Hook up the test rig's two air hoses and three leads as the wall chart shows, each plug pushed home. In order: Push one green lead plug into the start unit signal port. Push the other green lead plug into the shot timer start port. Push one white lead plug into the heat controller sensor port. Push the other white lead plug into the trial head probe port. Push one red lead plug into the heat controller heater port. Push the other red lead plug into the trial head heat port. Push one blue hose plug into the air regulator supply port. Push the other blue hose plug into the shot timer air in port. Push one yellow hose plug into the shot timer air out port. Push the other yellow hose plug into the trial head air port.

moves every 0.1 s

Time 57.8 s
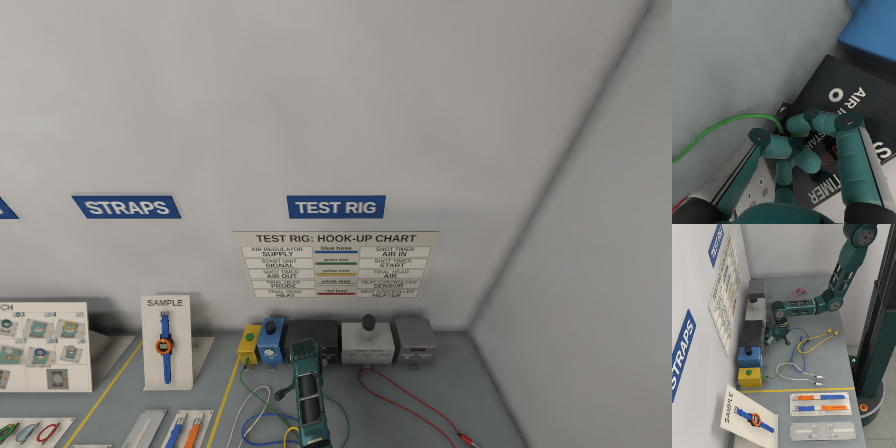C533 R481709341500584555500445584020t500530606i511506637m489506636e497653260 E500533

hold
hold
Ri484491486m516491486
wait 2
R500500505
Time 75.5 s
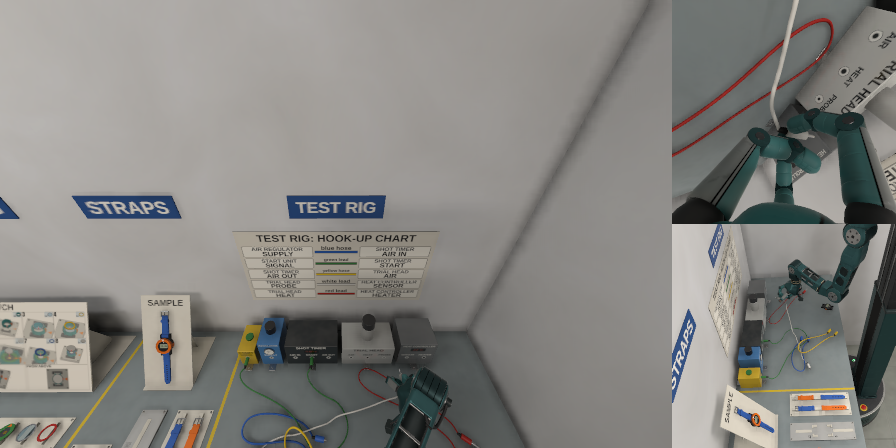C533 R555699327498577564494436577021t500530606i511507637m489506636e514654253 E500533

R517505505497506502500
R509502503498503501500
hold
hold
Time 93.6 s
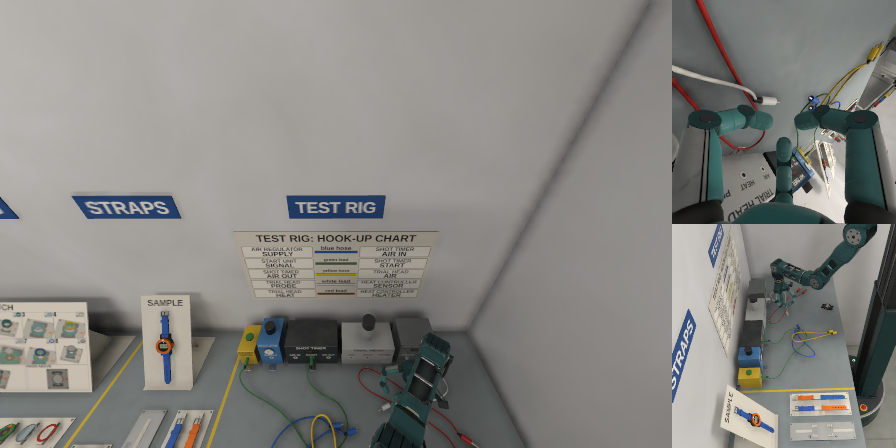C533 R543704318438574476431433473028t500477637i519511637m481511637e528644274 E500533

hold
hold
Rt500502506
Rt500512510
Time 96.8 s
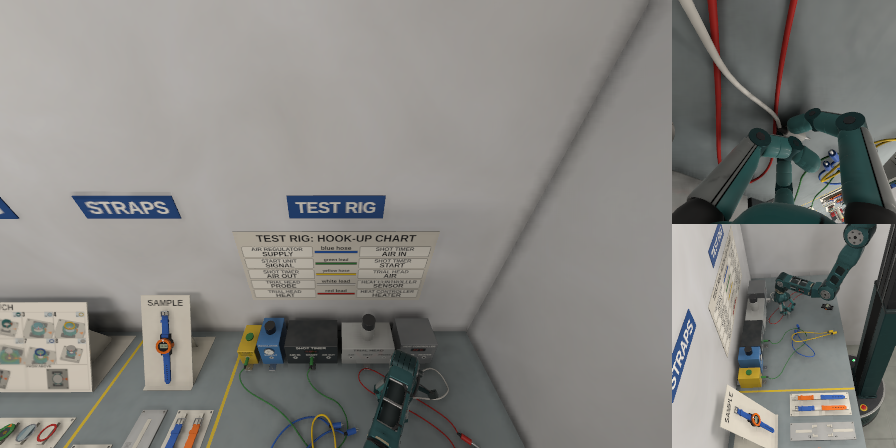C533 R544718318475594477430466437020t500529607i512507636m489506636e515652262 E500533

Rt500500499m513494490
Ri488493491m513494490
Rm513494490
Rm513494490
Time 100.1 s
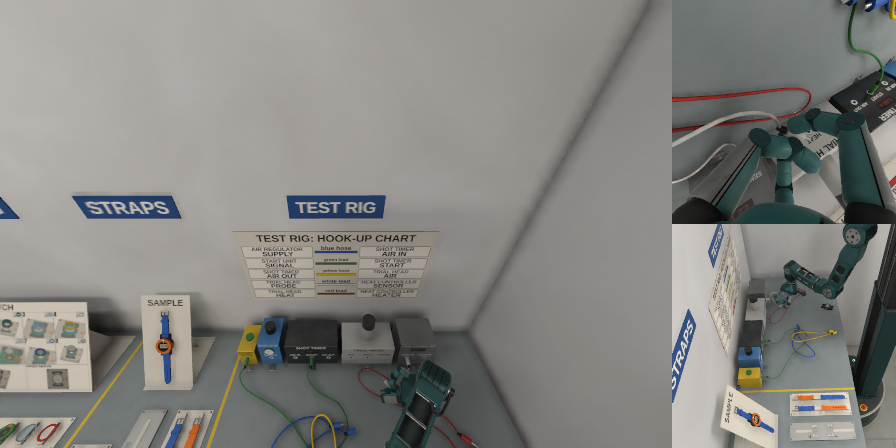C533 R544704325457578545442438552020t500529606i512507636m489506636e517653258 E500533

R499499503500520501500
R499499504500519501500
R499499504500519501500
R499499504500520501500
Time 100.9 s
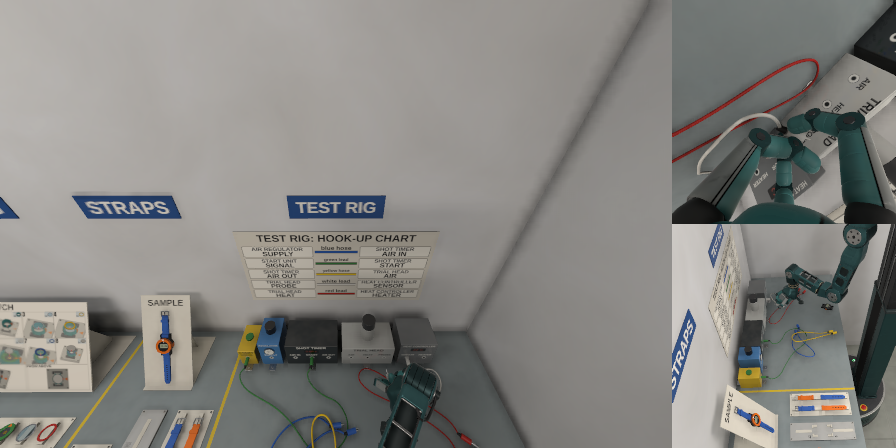C533 R544703329485578561481437575020t500529606i512507636m489506636e512654253 E500533

R499502507496518500500
R499505510493515500500
R500511515488508499500
R501514519485501499500
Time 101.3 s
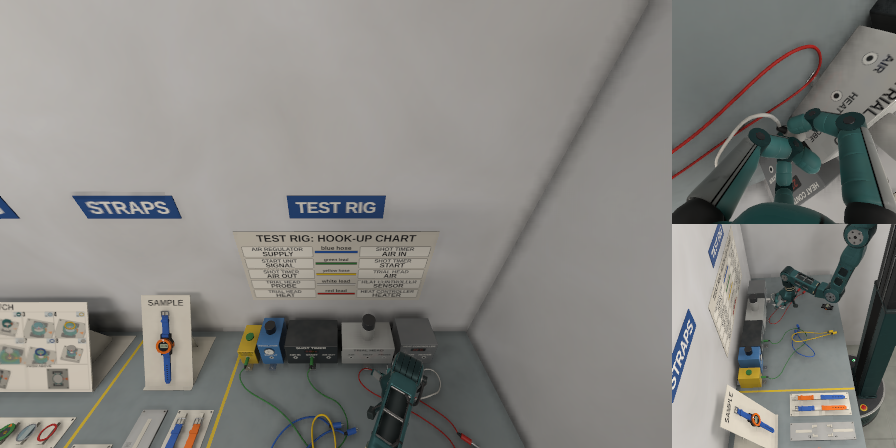C533 R544705332498582557497443582020t500529606i512507636m489506636e513653259 E500533

R500513517486497500500
R500509511490497500500
R500505505494498500500
R500502502
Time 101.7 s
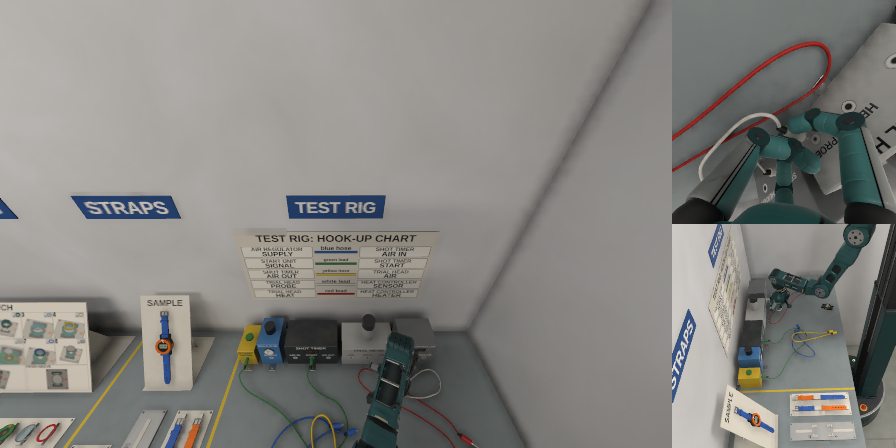C533 R544710337497591541494459591020t500529606i512507636m489506636e517649269 E500533

hold
hold
hold
hold
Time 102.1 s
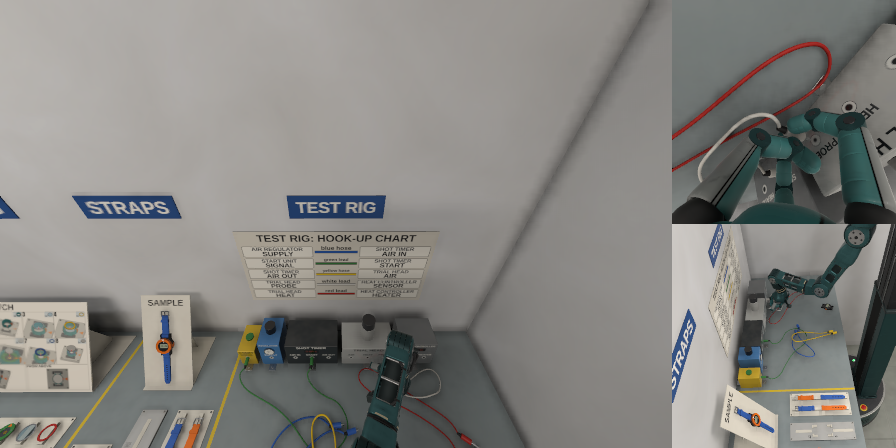C533 R544710338497591541494459591020t500529606i512507636m489506636e517649270 E500533

hold
R499499504
R498499507500501500500
R499500508
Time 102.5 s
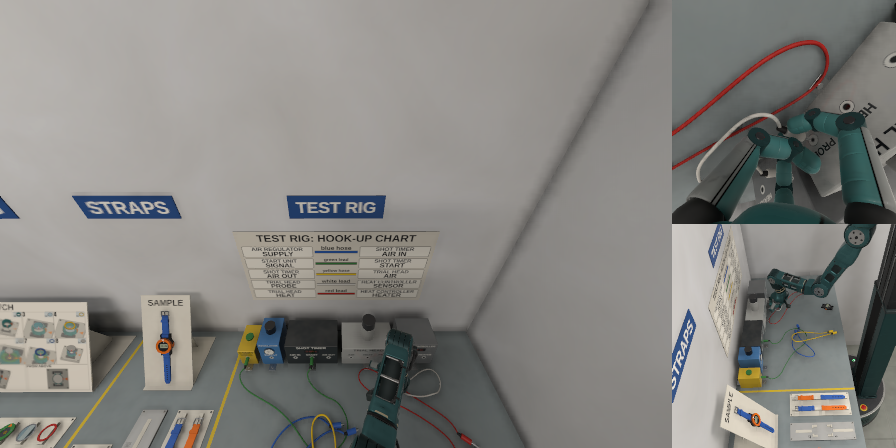C533 R544710339497591541494459591020t500529606i512507636m489506636e517648272 E500533

R501501506
R502501504
R501500503
R501498502
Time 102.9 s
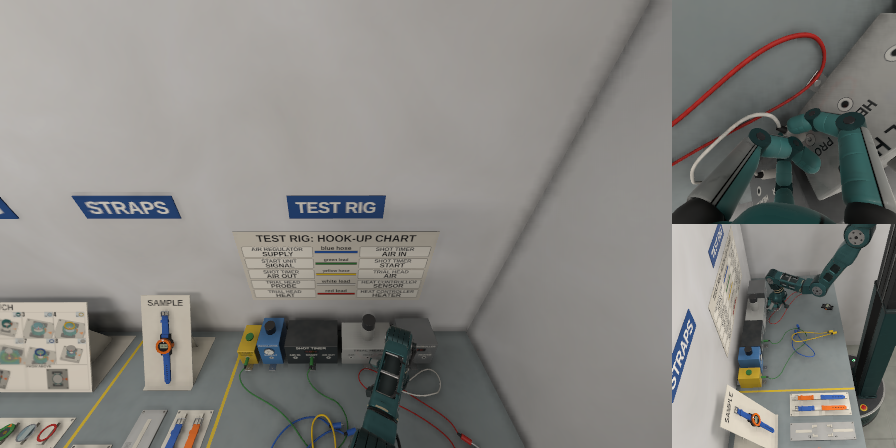C533 R544710341497591541494459591020t500529606i511507636m489506636e518647273 E500533

R500496503
R500494505
R500493506
R500494505
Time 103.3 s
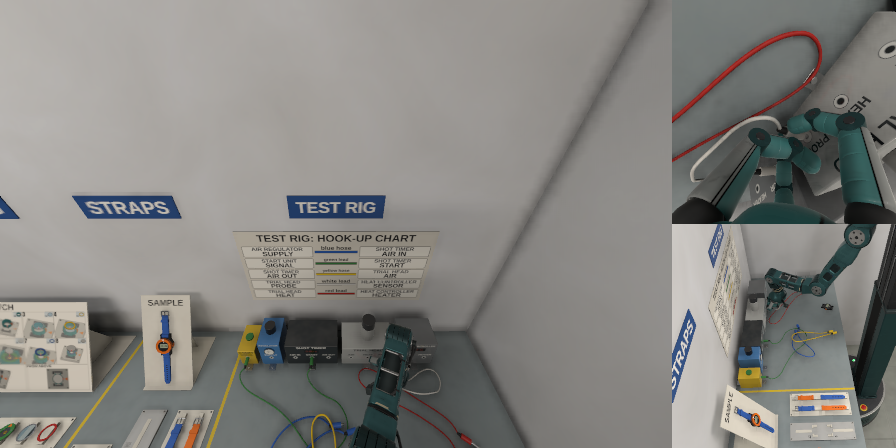C533 R544709342497592540494460591020t500529606i512507636m489506636e518647275 E500533

R500496505
hold
hold
R500498503
hold
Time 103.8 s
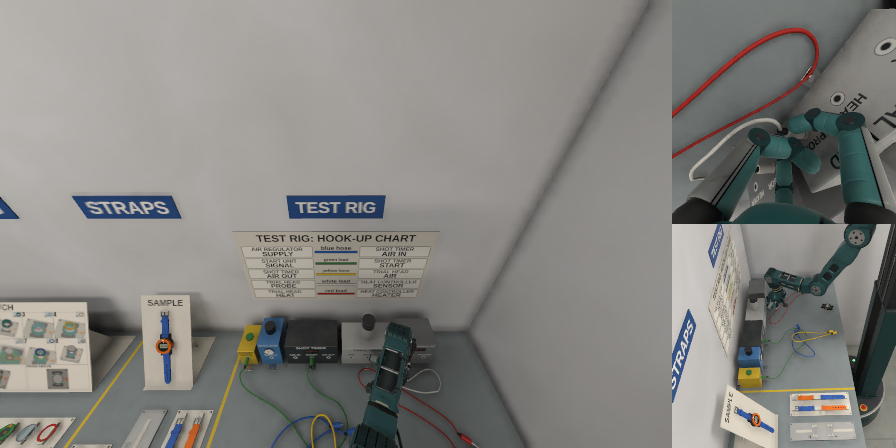C533 R544708342497592540495460591020t500529606i512507636m489506636e518647275 E500533

hold
R500499506
R500499508
R500498511
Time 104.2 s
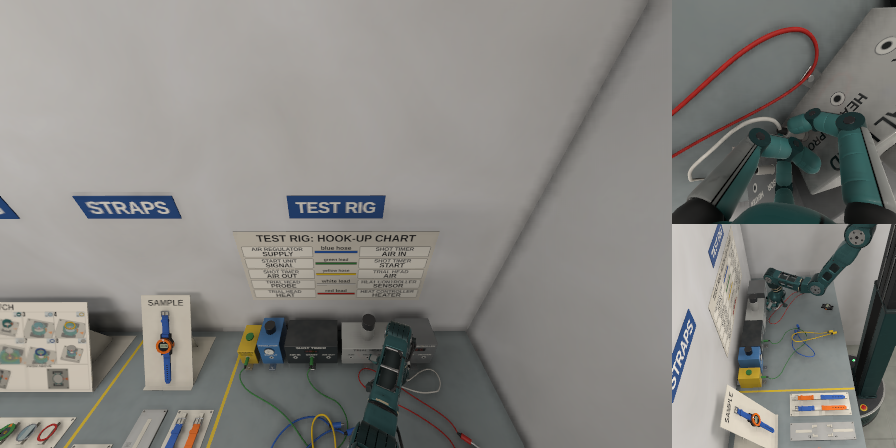C533 R544709343497592540495460592020t500529606i512507636m489506636e518646276 E500533

R501497513
R500496514502500499500
R499496514504500499500
R500497511506500499500
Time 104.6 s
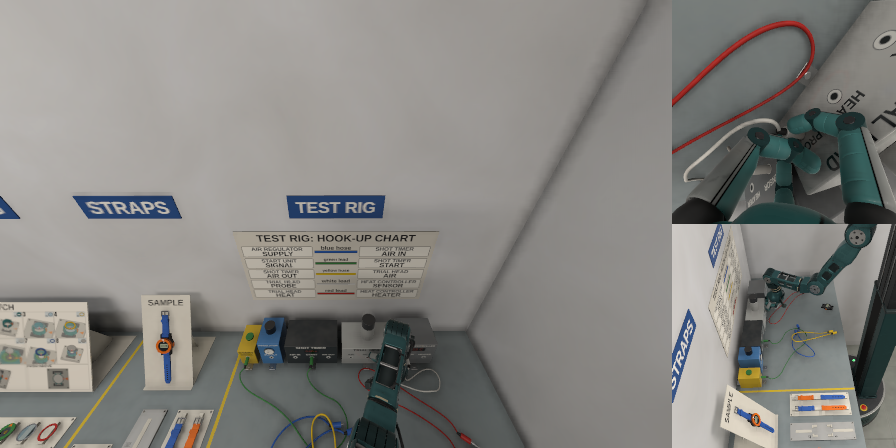C533 R544709345498591541495459591020t500529606i512507636m489506636e518646277 E500533

R501495511508499500500
R500495511509499500500
R500496511509499499500
R500496511509500499500t500500499
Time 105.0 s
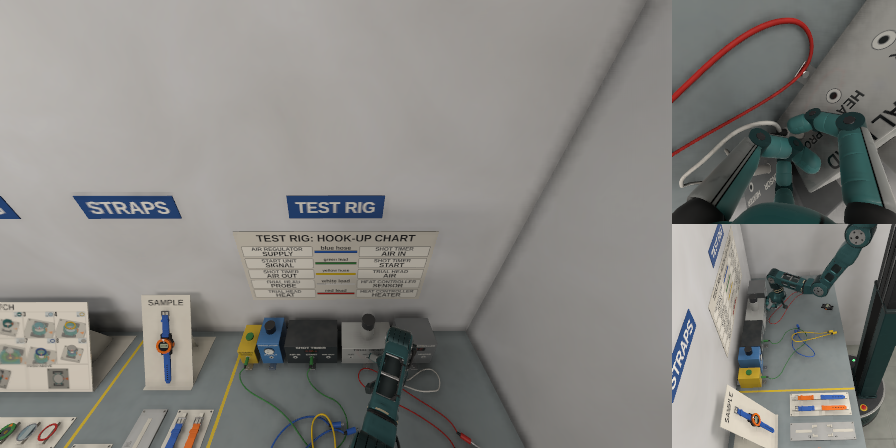C533 R544709345497587550494450587020t500529606i512507636m489506636e517648273 E500533

R500495511507500500500
R500495511505500500500
hold
hold
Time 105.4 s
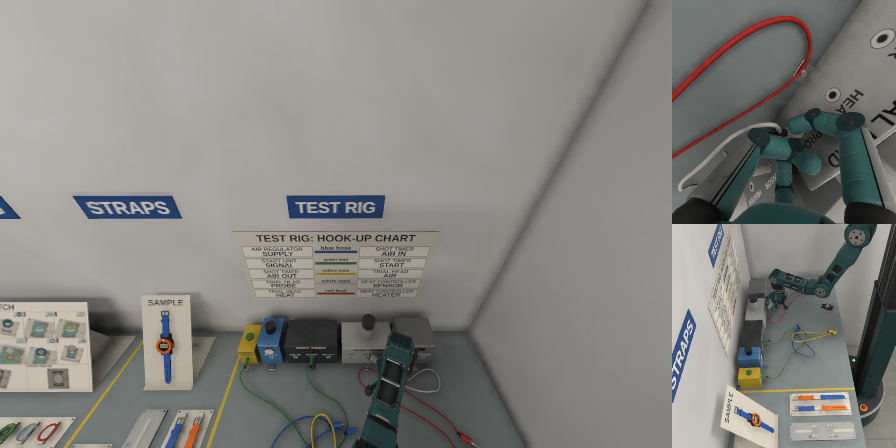C533 R544709345497585553495447585020t500529605i512507636m489506636e516649271 E500533

R500496507
R500497504
R500498501
R500498499
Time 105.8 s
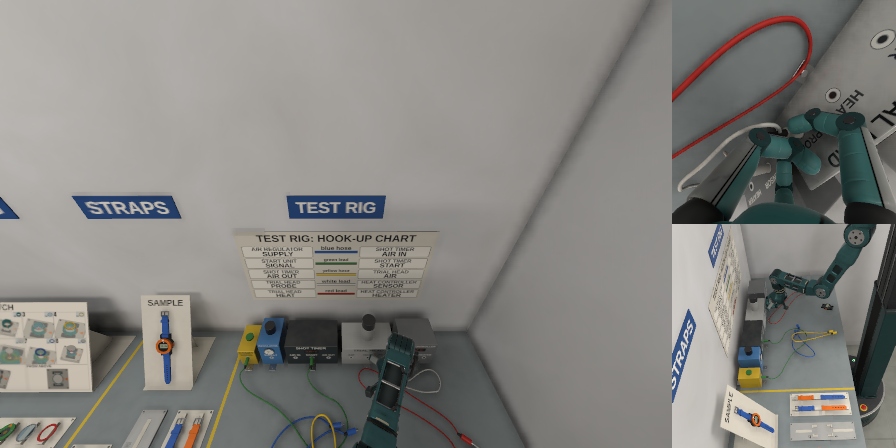C533 R544709344497584554495446584020t500529605i512507636m489506636e516649269 E500533

R500498498
hold
hold
Rt500500501i504502501m496503502
Ri517510507m482510508
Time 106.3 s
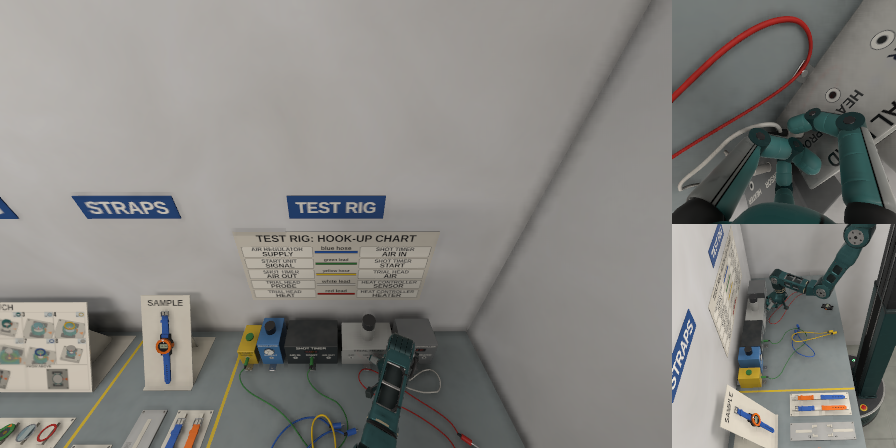C533 R544709344497584554495446584021t500529605i512507636m489507636e516650268 E500533

Ri520512510m479512510
Rt500500501i514508508m485509508
Ri498499505m501499505
Ri493496504m510494503
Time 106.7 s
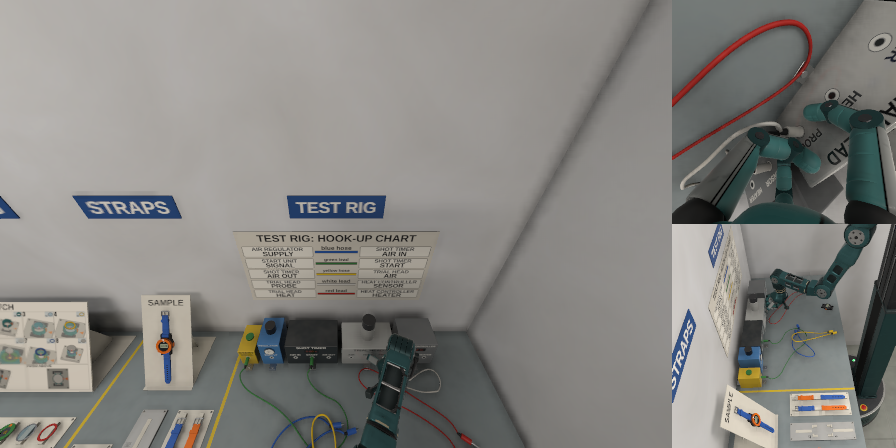C533 R544708344498584554495446584045t500529606i529516646m474515646e516650268 E500533

Ri493496504m510494503
R500501501m510494503
Ri498499503m501499504
Ri498499502m498501503
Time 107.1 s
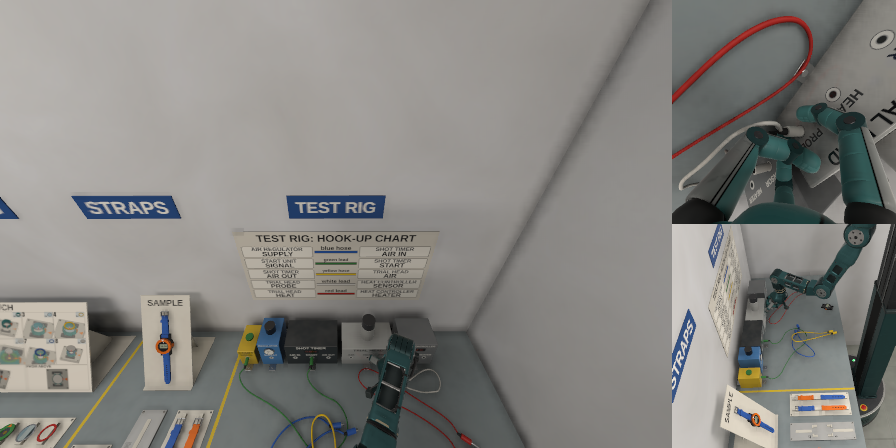C533 R544708344497584554495445584032t500530607i522513650m484509650e516650268 E500533

Rm496502502
Rm494503501
R500499499m492504501
R500492495504501500500m491505501
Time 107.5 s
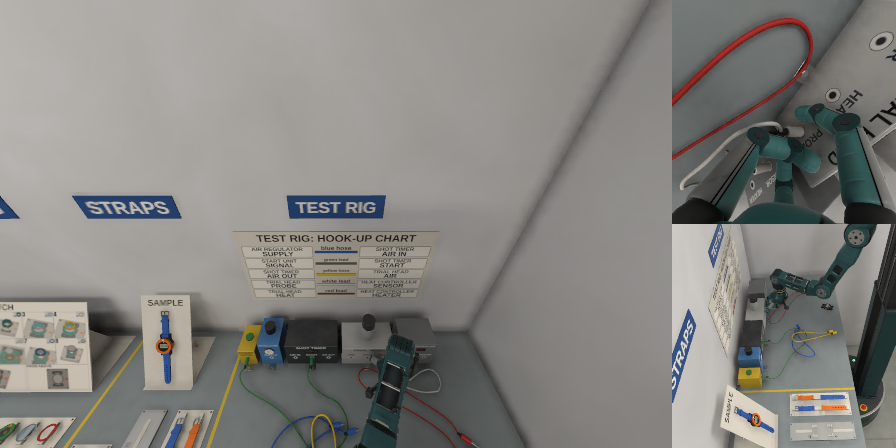C533 R544708344497584554495446584034t500529607i521512652m480512652e516650268 E500533

R500485489508501500500m491505502
R500481480511502501500m495503501
R499481474512503501500i500500501m503498500
R499484473511503501500m506496500
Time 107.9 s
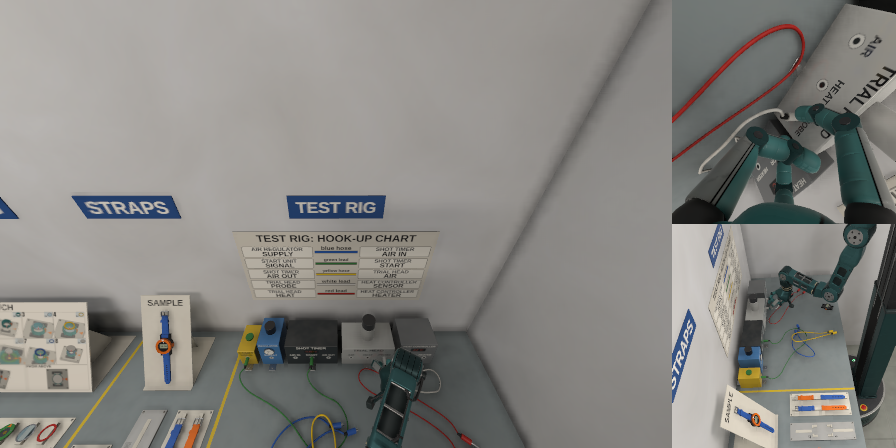C533 R544701337499576565498435576040t500529607i521512652m473516653e512654256 E500533

R499488478510502501500
R499493488506501500500m504498500
Rm502499499
R500500500
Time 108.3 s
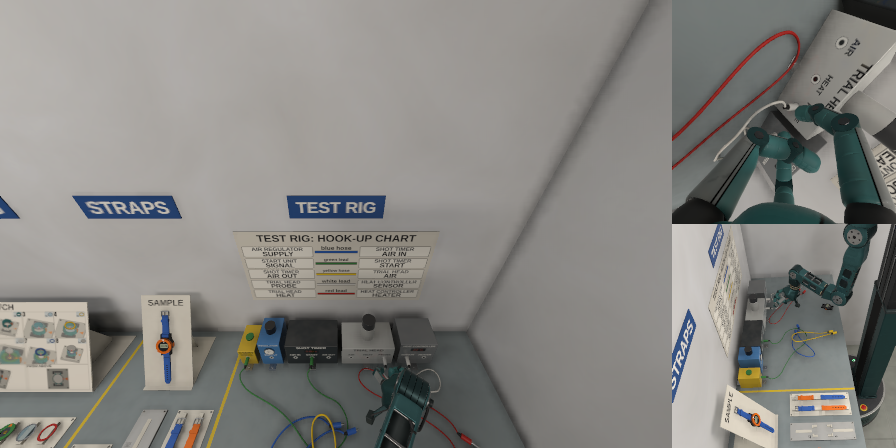C533 R544697332500569572499428569035t500529607i521512653m479512653e508655248 E500533

hold
hold
hold
R504499497501506500500t500477520i500500485m500500485
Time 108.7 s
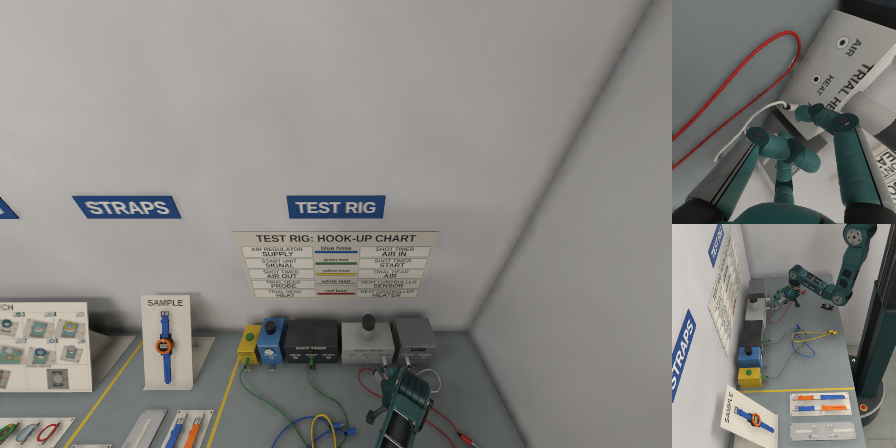C533 R544698331500570572499428570035t500529607i521512653m479512652e508655248 E500533

R508497494501512500500t500449531
R511496492501516500500t500453525i501500486m499500487
R513496491502518500500i502501495
R514497490502520501500t500488502
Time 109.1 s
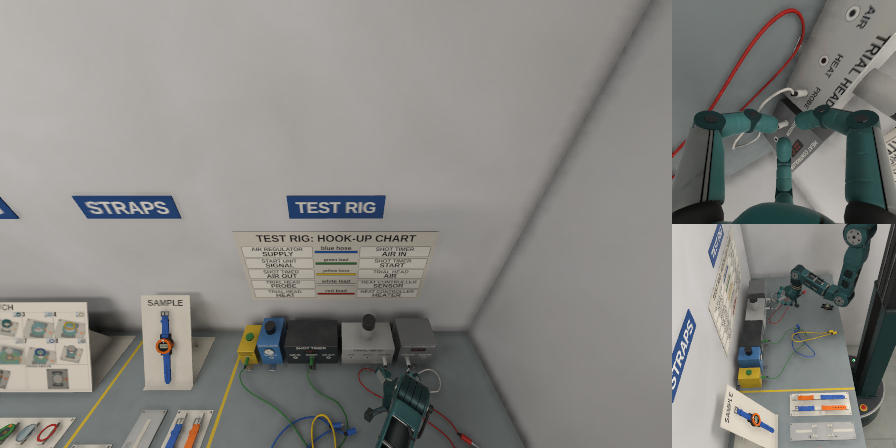C533 R548696329514568572513427567026t500481636i520512637m480511637e506656245 E500533

R514498490502520501500
R514498490501520501500
R514499490501520501500t500499500
R515499490501520501500
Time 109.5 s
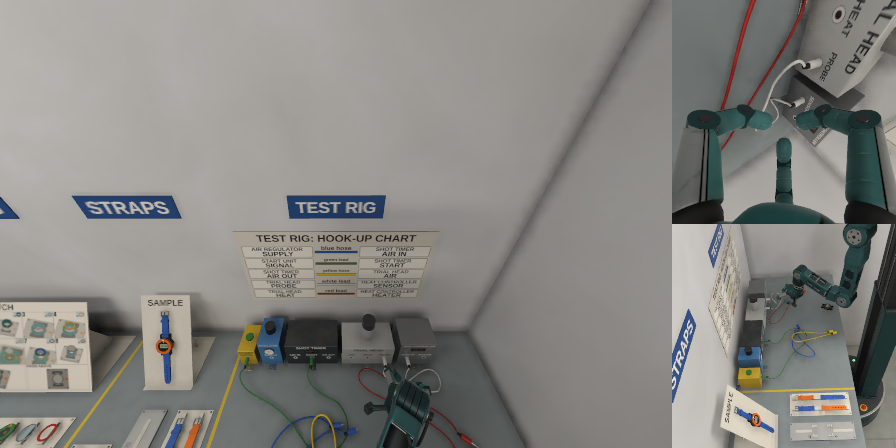C533 R555695324533567566533426559030t500477637i521512637m480512637e505656243 E500533

R515500490501520501500
R515500491501520501500
R514501491501520502500
R514501491501520502500
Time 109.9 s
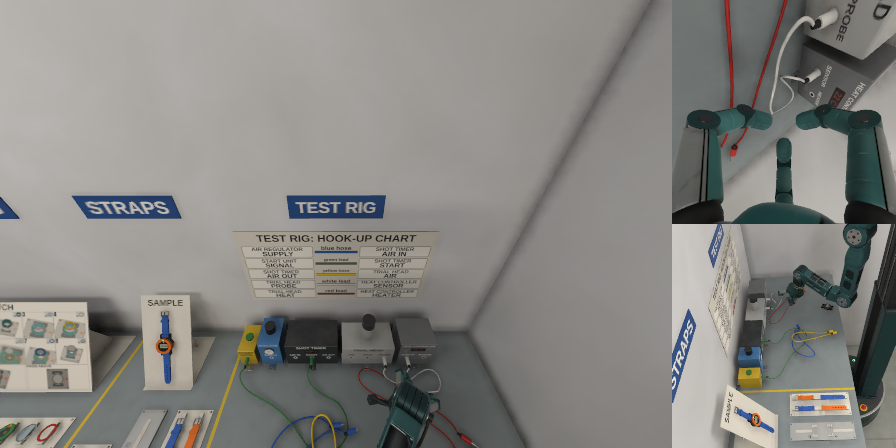C533 R561696320549567555549426546030t500476637i521512637m480512637e505656243 E500533

R515501491501520502500
R515501491501520501500
R515502491501520501500
R515502491501520502500
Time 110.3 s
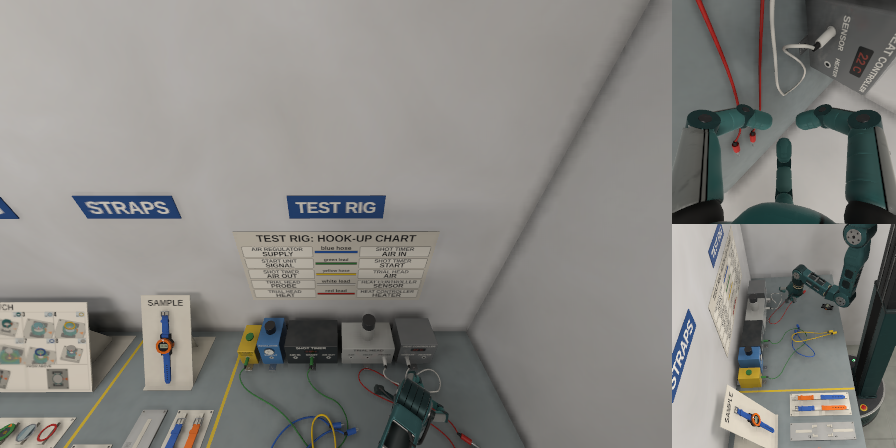C533 R568696316562568540562427529030t500476637i521512637m480512637e506656244 E500533

R515502491501520502500
R515502491501520502500
R514503491501520501500
R514503491501520501500
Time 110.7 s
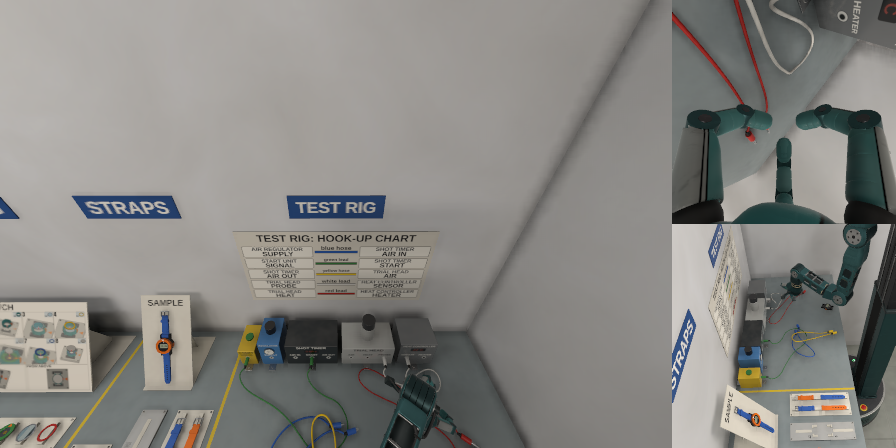C533 R574697311569569522569428509030t500476637i521512637m480512637e508655247 E500533

R514503492501520502500
R515503492500520502500
R515503492500519502500
R515504492499519502500
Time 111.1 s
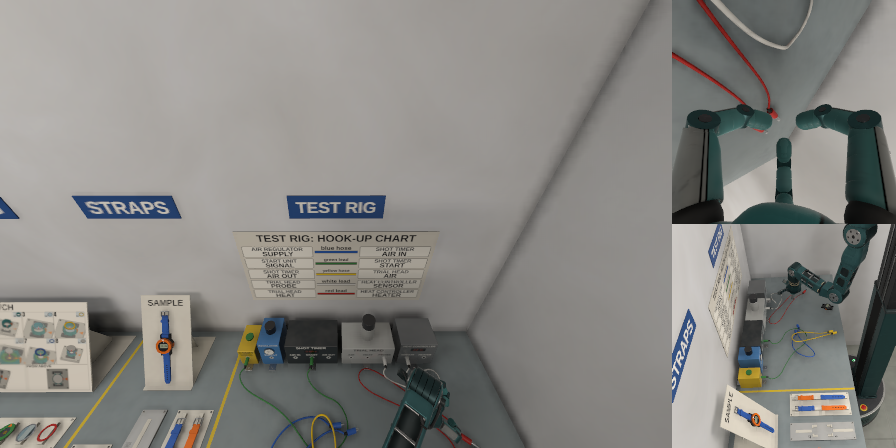C533 R580699308571570505570430491030t500476637i521512637m480512637e512654252 E500533

R514505492499520502500
R514505492499520503500
R514506492498520503500
R514506493497520503500
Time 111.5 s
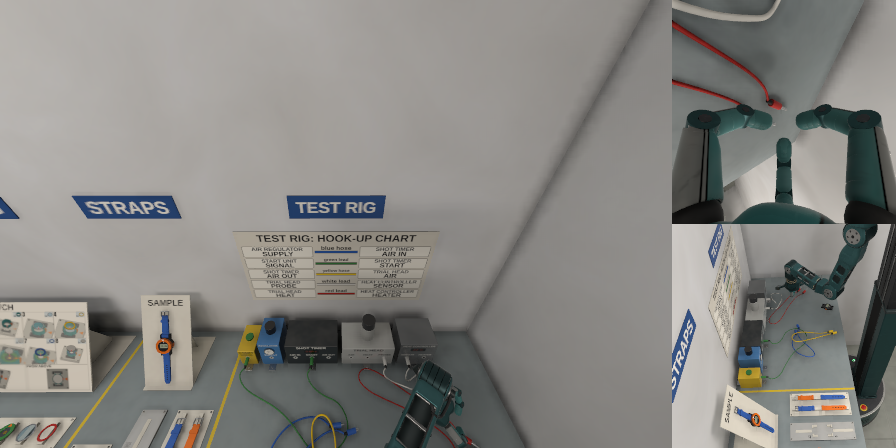C533 R586701304566573482567432470030t500476637i521512637m480512637e518652258 E500533

R513506494497519503500
R512505495497516503500
R509504495497512503500
R505502497498506502500
